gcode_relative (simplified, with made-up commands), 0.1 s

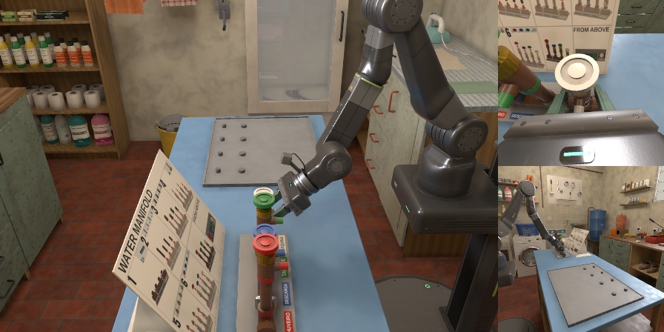R 592 203 107, 76 11 -64, 15 -99 0, 50. Base. Camera 602 1077 791, 2 -85 -52, -100 -1 -3

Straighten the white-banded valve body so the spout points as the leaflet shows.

G91 G1 X-7.6 Y-0.9 Z7.3
